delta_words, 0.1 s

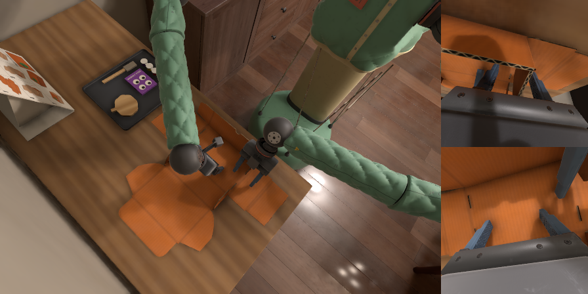R 56 848 355, 35 86 38, 73 0 -69, 100. L 176 843 295, -32 88 -35, 74 0 -67, 64. Base. Camera 866, 10 90 42, 99 -11 0

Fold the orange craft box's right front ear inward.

R right 2 down 9 away 2 tipaway 0 open 1 L left 13 down 4 near 14 tipaway 0 B500500500
